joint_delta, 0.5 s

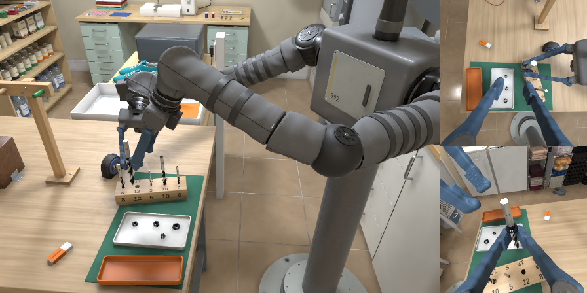R joints 53 34 -36 81 -114 74 -60, 711 -140 162, 43 74 -52, 87 -49 3, 10. L joints 89 6 -68 65 -140 102 -15, 688 -70 238, 34 -28 -90, -64 -77 0, 42. Camera 820 601 715, -37 -73 -57, -89 45 0

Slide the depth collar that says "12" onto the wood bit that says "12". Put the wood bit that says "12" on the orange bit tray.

R592457384458436542379490 L515657507636460588610525
